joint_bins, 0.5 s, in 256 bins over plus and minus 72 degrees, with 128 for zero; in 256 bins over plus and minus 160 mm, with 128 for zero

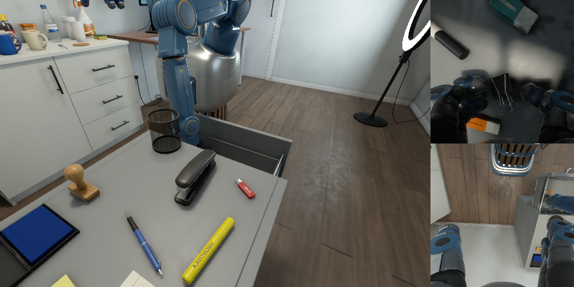R joints -19 17 4 105 -21 68 -58, 411 -91 568, 0 0 -100, 0 100 0, 115, tips 0 -72 116, 15 70 117, -15 70 117. L joints -5 91 -33 86 -14 -7 129, 469 256 28, 20 18 -96, 34 -93 -10, 44, tips 0 36 109, 15 -31 109, -15 -31 109. Torso joints 119. Camera 879 565 569, -72 -38 -58, -48 88 3

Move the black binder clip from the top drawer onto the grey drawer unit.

128 128 128 128 128 128 128 255 128 128 128 128 128 128 128 128 128 127 129 127 127 134 130 132 94 128 127 127 128 128 128 128 128 128 128
